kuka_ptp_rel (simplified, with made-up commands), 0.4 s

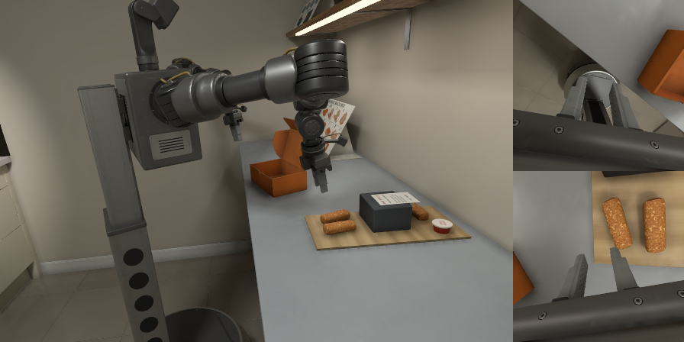R joints 110 61 -121 131 -63 -12 -9, 438 -356 124, 25 8 -97, -25 -96 -14, 32. L joints 113 53 -118 122 -62 8 -17, 457 302 161, 6 -22 -97, 9 -97 22, 32. Torso joints 786. Base. Camera -139 -1092 490, 42 85 -31, 88 -46 -8

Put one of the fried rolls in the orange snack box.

R: PTP_REL {A1 4.02, A2 13.16, A3 -1.50, A4 -5.34, A5 -1.97, A6 4.38, A7 -14.72}
L: PTP_REL {A1 -0.14, A2 0.24, A3 -0.03, A4 -0.02, A5 0.15, A6 0.00, A7 -0.21}
SET_torso({t1 1.0})
